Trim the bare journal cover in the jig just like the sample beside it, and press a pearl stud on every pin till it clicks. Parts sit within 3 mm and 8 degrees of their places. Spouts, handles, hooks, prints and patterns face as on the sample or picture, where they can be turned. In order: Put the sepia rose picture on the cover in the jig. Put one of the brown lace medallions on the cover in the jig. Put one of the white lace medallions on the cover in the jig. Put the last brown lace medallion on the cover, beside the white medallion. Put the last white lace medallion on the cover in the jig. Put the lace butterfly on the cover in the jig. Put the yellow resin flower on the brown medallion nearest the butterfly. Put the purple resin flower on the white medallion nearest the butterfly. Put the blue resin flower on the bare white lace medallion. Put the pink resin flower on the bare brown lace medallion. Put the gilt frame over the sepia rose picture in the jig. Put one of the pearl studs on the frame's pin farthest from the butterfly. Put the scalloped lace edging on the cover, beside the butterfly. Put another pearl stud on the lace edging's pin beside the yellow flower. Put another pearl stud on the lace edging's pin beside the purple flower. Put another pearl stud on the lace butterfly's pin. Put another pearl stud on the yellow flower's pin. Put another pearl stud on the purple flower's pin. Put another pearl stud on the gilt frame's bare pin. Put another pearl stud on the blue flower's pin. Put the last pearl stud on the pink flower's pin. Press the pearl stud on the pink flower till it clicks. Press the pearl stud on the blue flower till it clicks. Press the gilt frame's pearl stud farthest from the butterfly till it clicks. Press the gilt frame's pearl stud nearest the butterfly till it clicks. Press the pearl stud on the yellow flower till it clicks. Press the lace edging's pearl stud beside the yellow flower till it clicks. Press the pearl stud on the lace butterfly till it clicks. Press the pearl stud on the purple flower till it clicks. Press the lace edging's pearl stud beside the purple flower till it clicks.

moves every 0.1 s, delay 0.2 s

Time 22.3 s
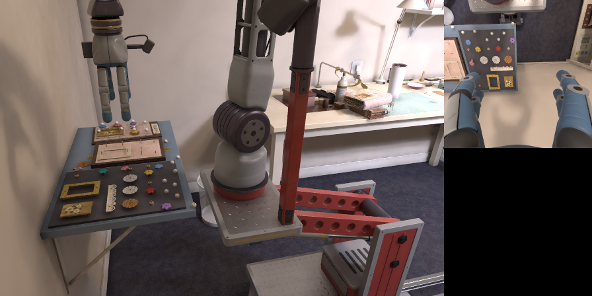C527 R443563425500600501524501403126t518426647i518574647m482574647r482426647e525486469

hold
B496500495
B487500482
B474500464
B461499449
B453498438
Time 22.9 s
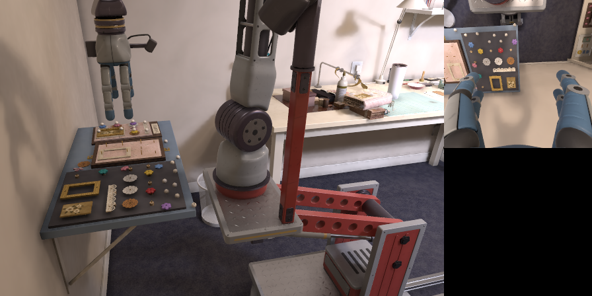C527 R444563430500600501521501402126t518426647i518574647m482574647r482426647e527486471

B449496433
B450493433
B455491439
B464491450
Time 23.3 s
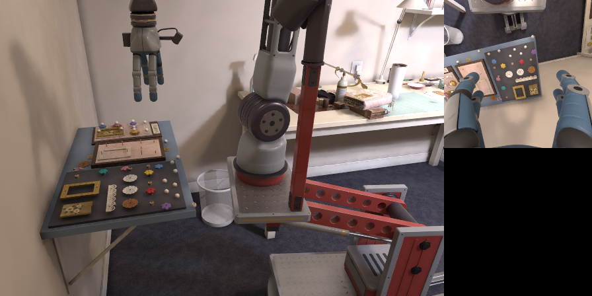C527 R457563462500600501502501400126t518426647i518574647m482574647r482426647e544486486

B476493466
B489496484
hold
hold
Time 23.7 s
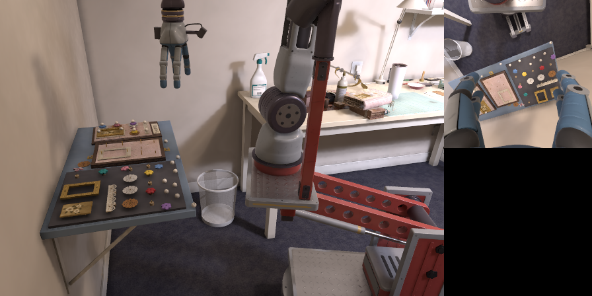C527 R469563486500600501489501401126t518426647i518574647m482574647r482426647e561486500

hold
hold
hold
R492500507500498498500
R482499514500496496500
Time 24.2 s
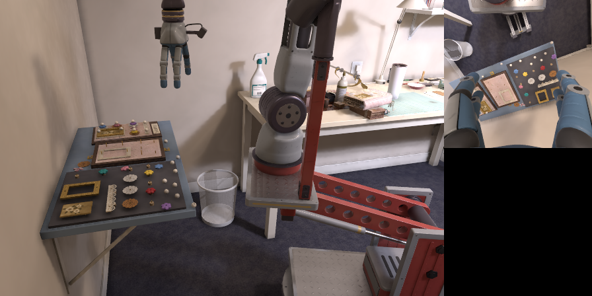C527 R469563486500600501489501401126t518426647i518574647m482574647r482426647e561486500

R470499523499494493500
R463498529499493492500
R459499532500492491500
R460497532501491491500
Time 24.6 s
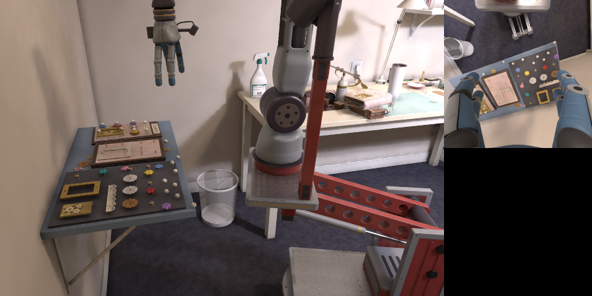C527 R462562492506600500495501400126t518426647i518574647m482574647r482426647e552486498

R459498532501491491500
R459498532501492491500
R459499532501492491500
R460499531502491491500
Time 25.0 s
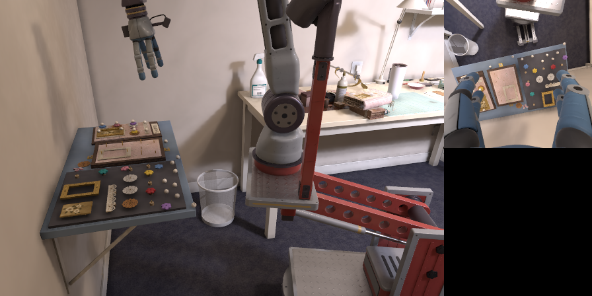C527 R446561506519598501507500400126t518426647i518574647m482574647r482426647e527488499

R465499528502492492500
R471499523502494494500
R479499517501496495500
R485499511501497497500
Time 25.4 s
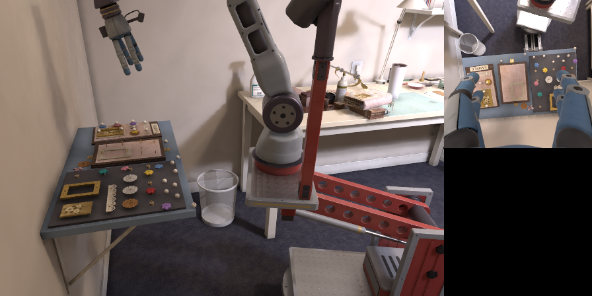C527 R430560519532595506519500402126t518426647i518574647m482574647r482426647e504496504

R492499506501498499500
hold
hold
hold
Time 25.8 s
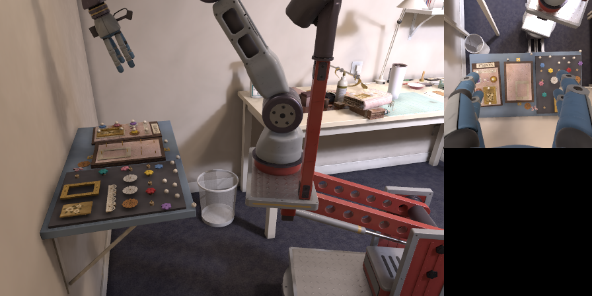C527 R423560525536593509523500403126t518426647i518574647m482574647r482426647e494501506

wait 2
R500501500
R500503500
R500508500e499508500
R499514500e498514500
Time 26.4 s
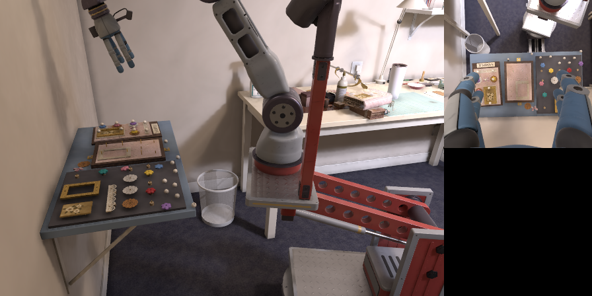C527 R423560524536593509524500403126t518426647i518574647m482574647r482426647e494501506

R499520500e498518500
R500522500e499518500
R500528500e499519500
R500525500e499519500
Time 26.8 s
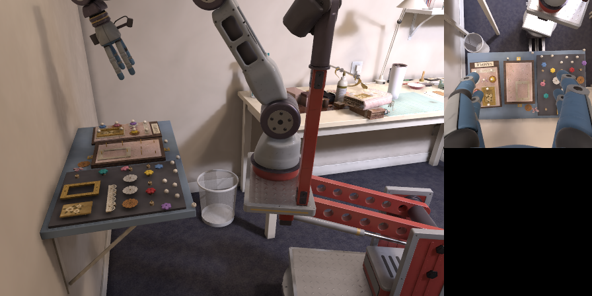C527 R423567524536593509523500403126t518426647i518574647m482574647r482426647e494506506

R501521500e500519500
R500520500e500520500
R500521500e499521500
R500522500e499521500
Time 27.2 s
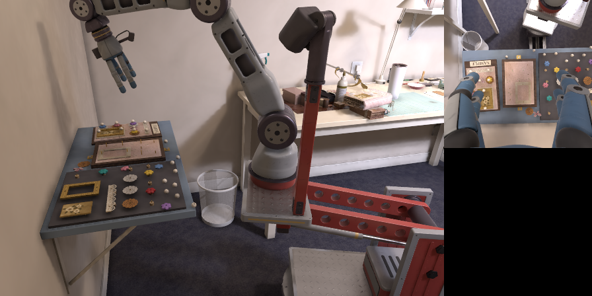C527 R423577524536593509523500403126t518426647i518574647m482574647r482426647e494514506

R501522500e500521500
R501522500e500521500
R500522500e500521500
R500521500e499521500
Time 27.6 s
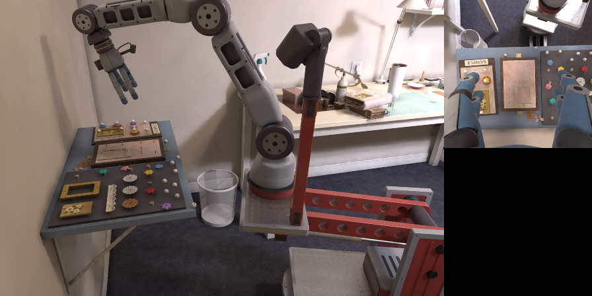C527 R423587524536593509524500403126t518426647i518574647m482574647r482426647e494523506

R500522500e500521500
R501521500e500521500
R501520500e500522500
R500521500e500523500
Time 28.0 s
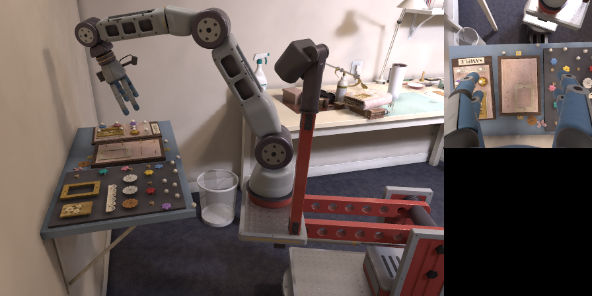C527 R423596524536593509524500403126t518426647i518574647m482574647r482426647e494532506

R500522500e499523500
R500520500e499523500
R500515500e499523500
R500509500e499516500
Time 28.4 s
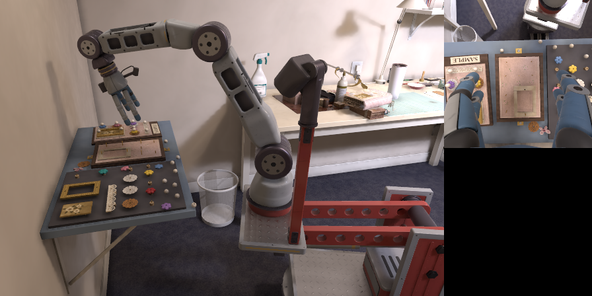C527 R423605524536593509523500403126t518426647i518574647m482574647r482426647e494541506

R500503500
hold
hold
hold
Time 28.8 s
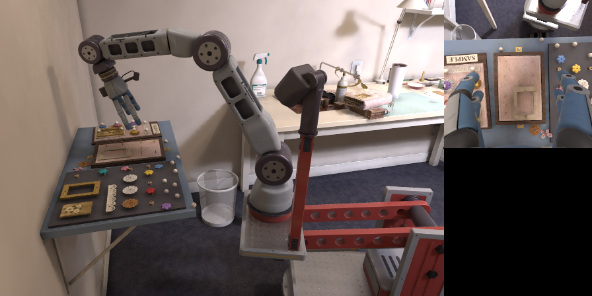C527 R423608524536593509524500403126t518426647i518574647m482574647r482426647e494548506

R500501500
R501500497
R504499487
R508496475
R512494461
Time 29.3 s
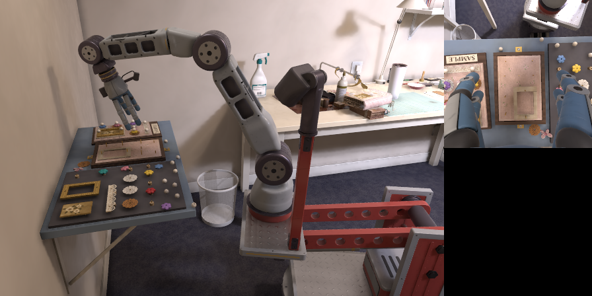C527 R423608524536593509523500403126t518426647i518574647m482574647r482426647e494548505

R514492452
R515491448500500499500
R516491448
R516492448
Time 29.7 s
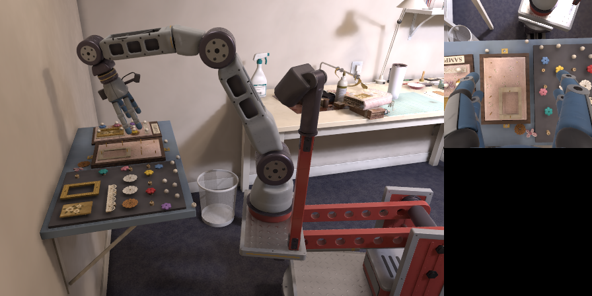C527 R427606509536593509524501403126t518426647i518574647m482574647r482426647e499545500

R516492448
R516492448
R515491450
R513493456
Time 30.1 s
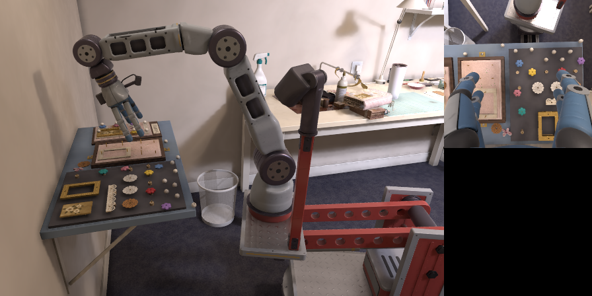C527 R434602487536593510524501403126t518426647i518574647m482574647r482426647e505543493

R511495464
R508496474
R505497483
R502499492
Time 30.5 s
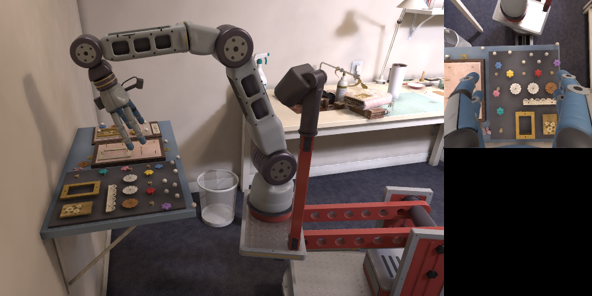C527 R439599468536593509524501403126t518426647i518574647m482574647r482426647e508542487

hold
hold
hold
hold
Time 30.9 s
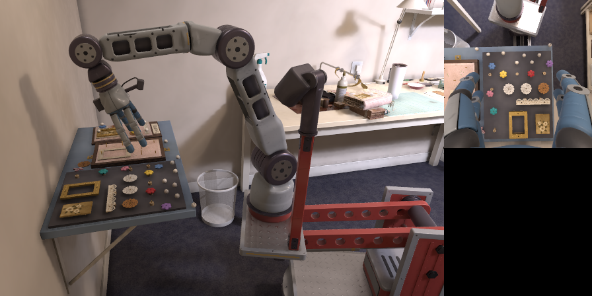C527 R440598463536593509524500403126t518426647i518574647m482574647r482426647e508542486

R498502498t500502500i500498500m500498500r500502500
R495505495499500501500t500506500i500494500m500494500r500506500
R491508492499500503500t500509500i500491500m500491500r500509500
R488510489499500504500t500510500i500490500m500490500r500510500
R484513485499500505500t500509500i500490500m500490500r500510500
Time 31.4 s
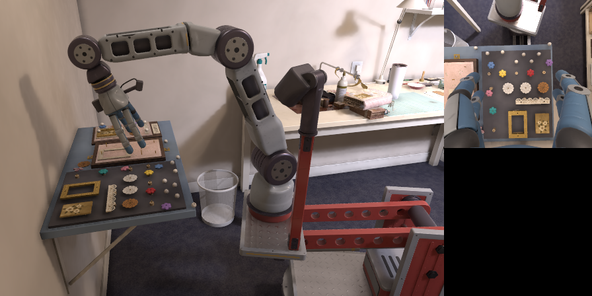C527 R439599463536593508524500403126t518429647i518571647m482571647r482429647e507542486

R482516483499500506500t500507500i500490500m500490500r500510500
R481517482498500506500t500506500i500489500m500489500r500511500
R480517481498500506500t500505500i500489500m500489500r500511500
R480517481498501506500t500506500i500489500m500489500r500511500
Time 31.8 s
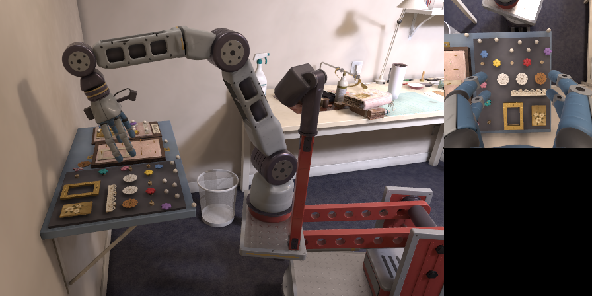C527 R433605457529595507524500403101t518441647i518558647m482558647r482442647e504544483

R481518481498501506500t500507500i500489500m500489500r500511500
R481517482498500507500t500508500i500489500m500489500r500511500
R480517482499500507500t500508500i500490500m500490500r500510500
R480517481499500506500t500509500i500495500m500495500r500505500
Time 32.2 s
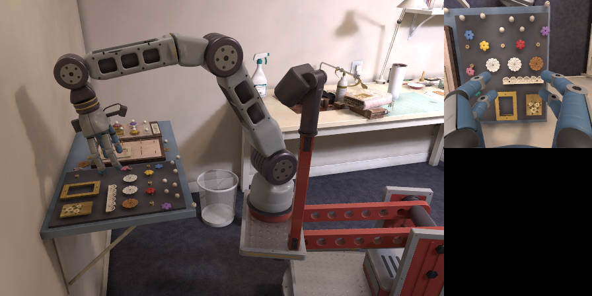C527 R424612449521598505523500403080t518449647i518545647m482545647r482455647e499547480

R480518481498500506500t500509500i500497500m500497500r500503500
R481517482498500507500t500504500
R481517482498500507500t500508499i500484497m500484497r500516497
R482517482498500506500t500501500i500499500m500499500r500501500
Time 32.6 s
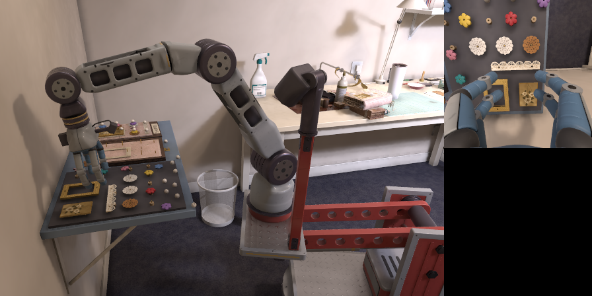C527 R415620441513599503523500403061t518460647i518536647m482536647r482464647e494550476

R483516484498500505500t500503500i500499500m500499500r500501500
R487514488499500505500i500507501m500507501r500493501
R491512492499500504500
R495508495
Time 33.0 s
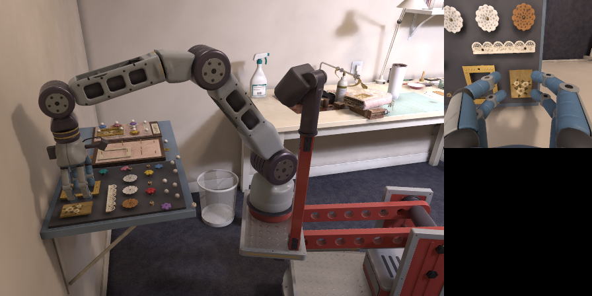C527 R407626434504600501523500403052t518464647i518531647m482531647r482469647e490554472

R498505498
R500502499
R500501500
hold
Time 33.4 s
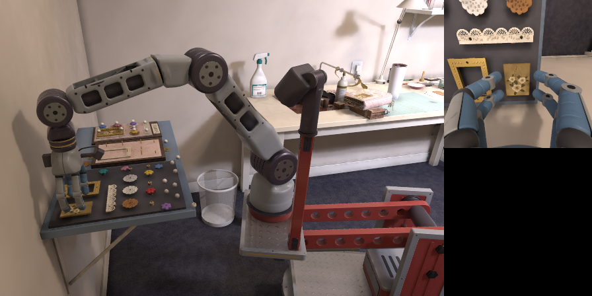C527 R405630431501600500523500403054t518465647i518535647m482535647r482465647e489555471

hold
hold
R497505500
R494509500
R495511500
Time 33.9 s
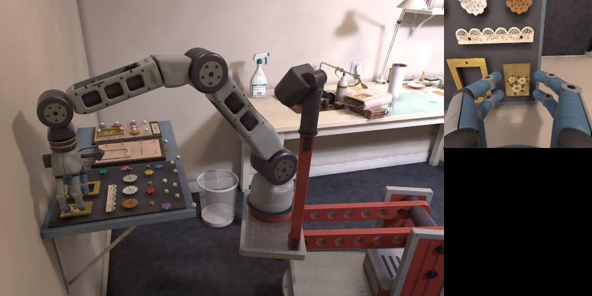C527 R405631431501600500523500403054t518465647i518535647m482535647r482465647e489555471

R498508500
R500506500
R500504500
R500503500
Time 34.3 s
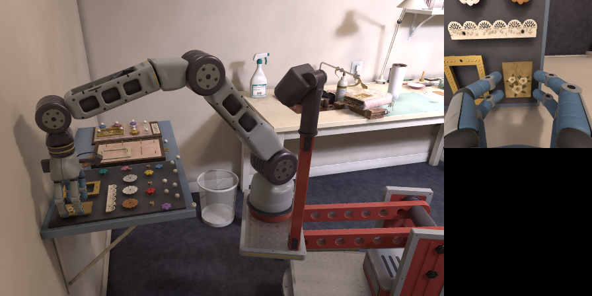C527 R403634431501600500523500403054t518465647i518535647m482535647r482465647e487557471

R500502500
hold
hold
R500501500t500502500i500498500m500498500r500502500
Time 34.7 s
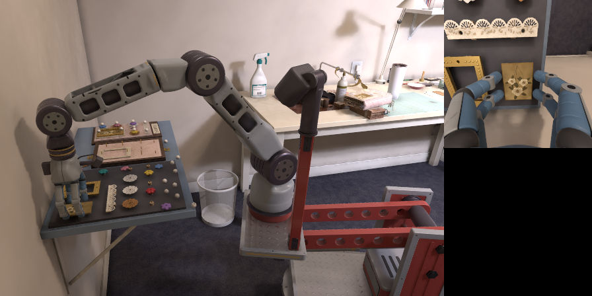C527 R403636431501600500523500403054t518465647i518535647m482535647r482465647e487557470

R500502500t500505500i500495500m500495500r500505500
Rt500505500i500495500m500495500r500505500
Rt500501500i500499500m500499500r500501500
Rt500504499i500495499m500495499r500505499
Rt500507498i500490498m500490498r500509498
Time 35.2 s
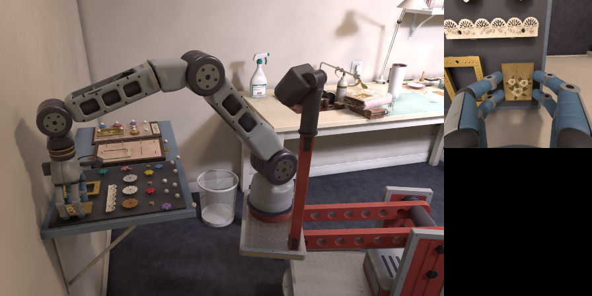C527 R403636431501600500523500403049t518468647i518533647m482533647r482467647e487557470

hold
Ri500492498
Rt500506499i500492499m500492499r500509499
Rt500505500i500492499m500492499r500508499
Rr500509499
Rm500492498
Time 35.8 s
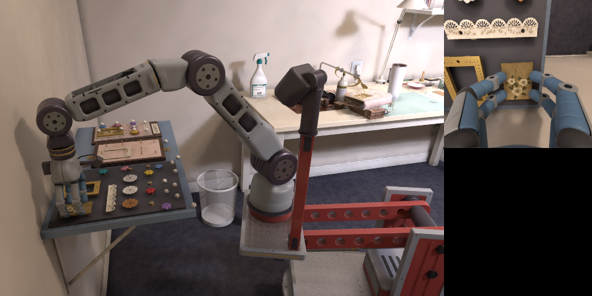C527 R403636431500600500523500403037t518474646i518527646m482527646r482472646e487557470

R500501500i500492498
R500498500t500503499
R500493500
R500488501
R500484506
R500482514
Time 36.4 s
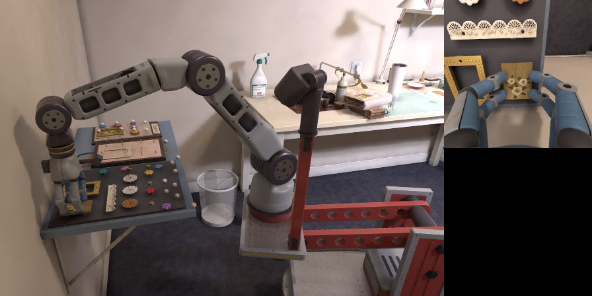C527 R403634431501600500523500403037t518474646i518527646m482527646r482472646e487557471

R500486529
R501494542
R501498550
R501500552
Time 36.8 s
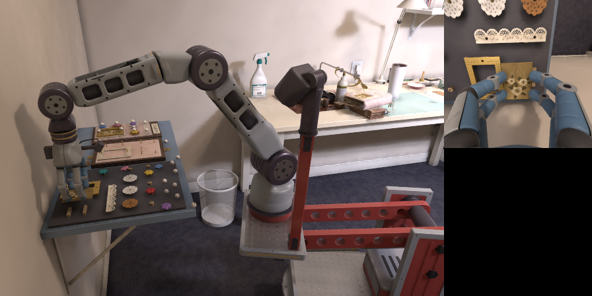C527 R403628440501600500523500403037t518474646i518527646m482527646r482472646e489554474

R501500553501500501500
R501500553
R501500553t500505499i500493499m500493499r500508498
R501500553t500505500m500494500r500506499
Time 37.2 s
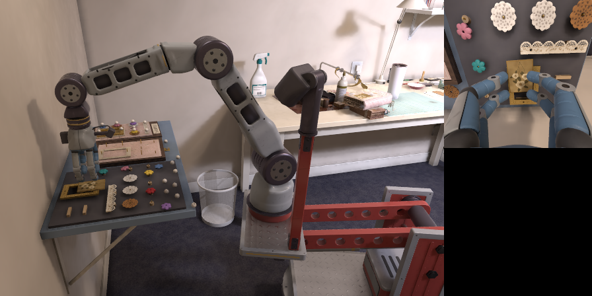C527 R404628462500600500524500403028t518477645i518521645m482522645r482478645e494549484

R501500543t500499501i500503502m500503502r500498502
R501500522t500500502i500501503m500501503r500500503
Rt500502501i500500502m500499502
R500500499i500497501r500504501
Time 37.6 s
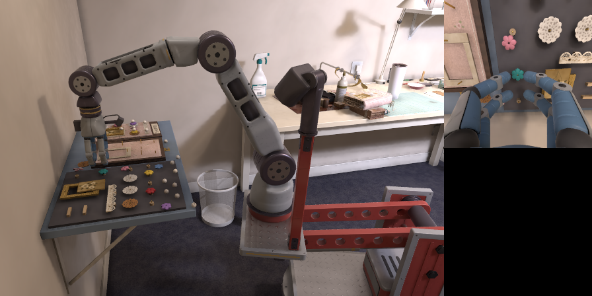C527 R405628482500600500523500403023t518479646i518519645m482519645r482482645e497547492

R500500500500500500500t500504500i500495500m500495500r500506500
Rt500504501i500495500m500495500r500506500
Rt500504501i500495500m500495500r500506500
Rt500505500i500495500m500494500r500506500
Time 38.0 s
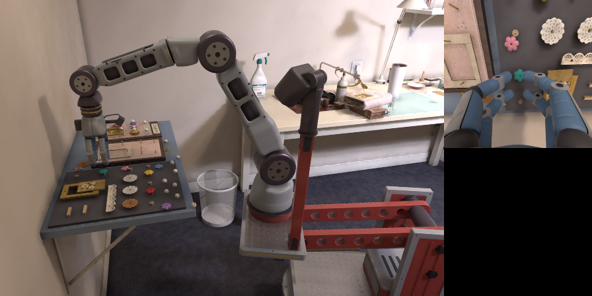C527 R405628482500600500524500403017t518483646i518516647m482516647r482486647e497546492

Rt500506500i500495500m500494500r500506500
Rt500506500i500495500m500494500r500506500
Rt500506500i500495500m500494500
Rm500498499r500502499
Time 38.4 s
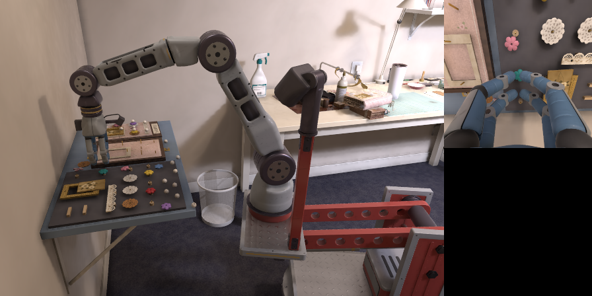C527 R405628482500600500524500403004t518490647i518510647m482509647r482492647e497546492

Rt500505498i500494498m500493497r500508497
Rt500508496i500488495m500487494r500513494
Rt500506497i500491496m500489496r500511496
Rt500503498i500494497m500493497r500507497
Ri500495497r500506497
Ri500496498m500494498r500506497
R500500498t500497500i500502500m500500499r500499499
R500500494t500484501i500515501m500515500r500484500
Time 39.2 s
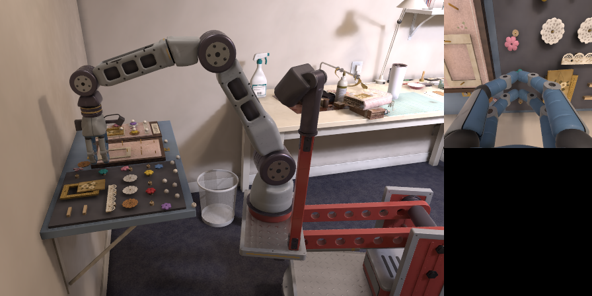C527 R405628482500600500524500403000t518494646i518506646m482506647r482495647e497546492

R499501489t500473501i500527501m500527500r500472500
R499501485500499500500t500475500i500526500m500527500r500473500
R499501480
R499501476500499500500t500495499
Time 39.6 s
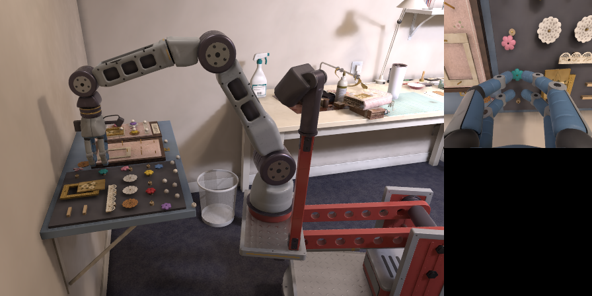C527 R405628479500600500523500403024t518479647i518519647m482518647r482482647e497547492

R498501474500499500500
R499501474500498500500m500500499r500500499
R499502475m500499500r500501500
R499502477
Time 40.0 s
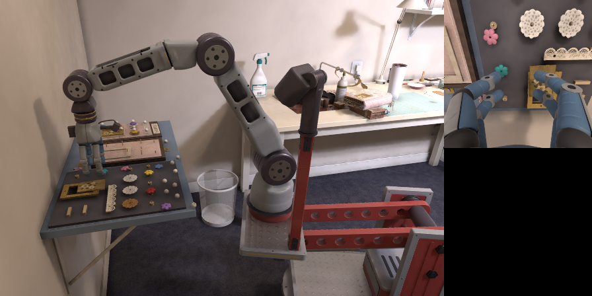C527 R404628470500600500525500403055t518465646i518535647m482536647r482464647e495548488

R499501480500499499500i500499500
R499500484
R499501490
R500501495
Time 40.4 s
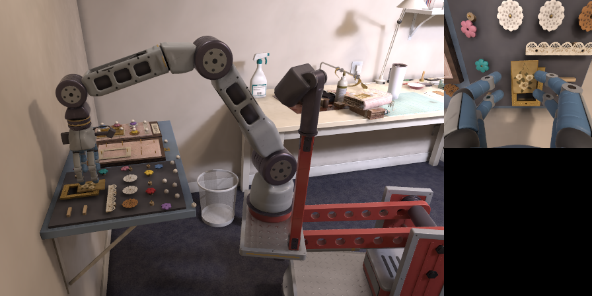C527 R403629460500600501527501404055t518465646i518536647m482535647r482465647e493549484

R500500498
hold
hold
hold
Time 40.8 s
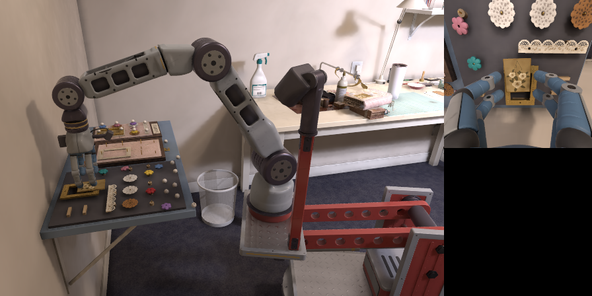C527 R403629457501600501527500404054t518465646i518535647m482535647r482465647e492550483

hold
R499505500500499501500
R499509500
R499510500
R499508500499500500500
R500506500
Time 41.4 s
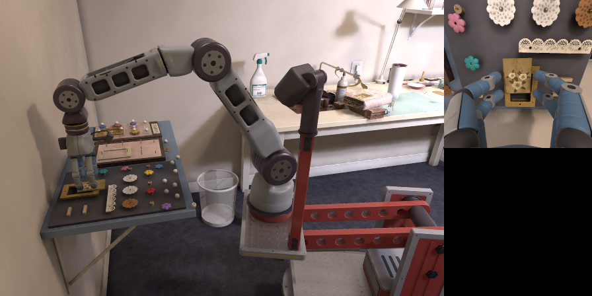C527 R403631457500600501528501404054t518465646i518535647m482535647r482465647e492550483

R500505501
R500503501
R500502500
R500501500
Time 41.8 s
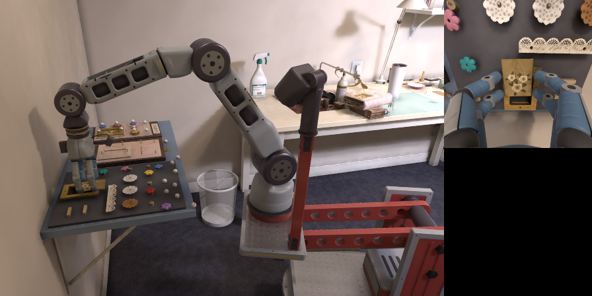C527 R403634457500600500528500404054t518465646i518535647m482535647r482465647e492551483

hold
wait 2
Rt500503500i500496500m500496500r500504500
R500501500t500505500i500495500m500495500r500505500
Ri500495500m500495500r500505500
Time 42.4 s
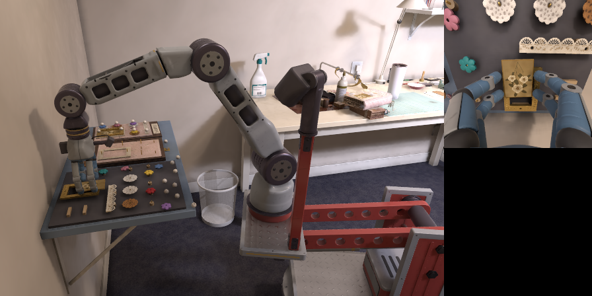C527 R403634457500600500528500404054t518465646i518535647m482535647r482465647e491551483

Rt500505500i500495500m500495500r500506500
Rt500501500i500498499m500498499r500502499
Rt500504499i500493498m500493498r500507498
Rt500505499i500491498m500491498r500509498
Rt500506499i500491499r500509498
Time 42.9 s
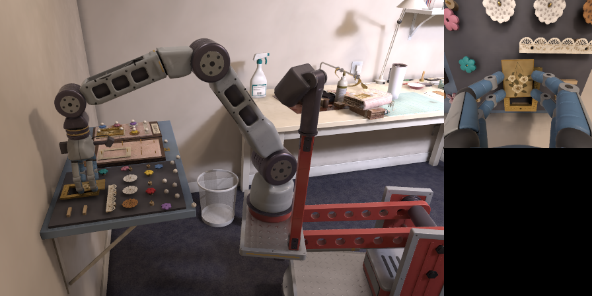C527 R403634457500600500528500404045t518470647i518531647m482530647r482469647e491551483

Rt500505499i500492498m500492498r500509498
R500502500m500492498r500510498
Ri500492498
hold
